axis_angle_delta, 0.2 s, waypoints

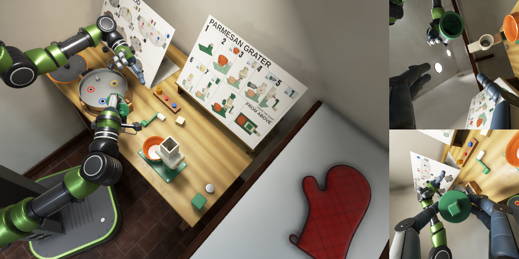R 439 16 271, 31 72 -61, -20 -58 -79, 45, tips 0 -30 145, 12 31 146, -12 31 146. L 522 161 241, 0 -97 25, 50 -22 -84, 88, tips 0 53 146, 12 -52 147, -12 -52 147. Camera 442 -413 961, 25 37 -90, 92 -38 10

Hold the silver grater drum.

right position: 7.5 2.7 0.1; rotation: 0.84 0.33 -0.44 21.9; gripper: 2.9; thumb: 0.0 2.0 -0.5; index: 0.0 -1.7 -0.4; middle: 0.0 -1.6 -0.4
left position: 0.1 0.1 0.0; rotation: 0.92 -0.31 0.22 0.2; gripper: 8.8; thumb: 0.0 0.0 0.0; index: 0.0 0.1 0.0; middle: 0.0 0.1 0.0
